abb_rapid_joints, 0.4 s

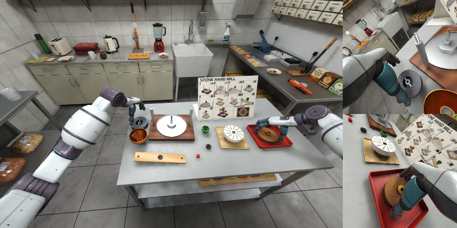R joints 36 63 -27 71 100 -64 -64, 635 -607 31, -1 0 -100, 67 75 0, 114, tips 22 -9 153, 34 126 154, 8 125 155. L joints 41 35 -27 101 38 -75 12, 727 229 103, 0 0 -100, -95 30 0, 119, tips 21 14 152, 34 -130 154, 9 -130 155. Torso joints 553. Base. Head 1 44. Camera 131 1 687, 72 1 -69, 1 -100 0
T_ROB_R: MoveAbsJ [35.6,63.3,-27.0,71.0,99.9,-63.6,-63.7], vmax, fine, tool0;
T_ROB_R: g_MoveTo 114.2;
T_ROB_R: Set_thumb [21.8,-8.8,152.7];
T_ROB_R: Set_index [33.6,126.2,154.0];
T_ROB_R: Set_middle [8.4,125.4,154.7];
T_ROB_L: MoveAbsJ [41.1,35.4,-26.8,101.4,38.1,-75.2,12.5], vmax, fine, tool0;
T_ROB_L: g_MoveTo 119.0;
T_ROB_L: Set_thumb [21.1,13.6,151.8];
T_ROB_L: Set_index [34.0,-130.2,153.5];
T_ROB_L: Set_middle [9.3,-129.9,154.7];
Set_torso [553.0];
Set_base [0.0,0.0,0.0];
Set_head [0.5,43.9];

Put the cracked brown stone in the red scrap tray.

T_ROB_R: MoveAbsJ [36.2,65.1,-26.2,73.6,100.0,-65.0,-61.2], vmax, fine, tool0;
T_ROB_R: g_MoveTo 119.0;
T_ROB_R: Set_thumb [21.8,-14.7,151.7];
T_ROB_R: Set_index [33.6,130.9,152.8];
T_ROB_R: Set_middle [9.5,130.5,154.4];
T_ROB_L: MoveAbsJ [41.0,35.4,-26.8,101.5,38.2,-75.2,12.5], vmax, fine, tool0;
T_ROB_L: Set_thumb [21.2,13.8,151.7];
T_ROB_L: Set_index [33.9,-130.4,153.8];
T_ROB_L: Set_middle [9.3,-130.8,154.7];
Set_base [0.1,0.0,0.0];
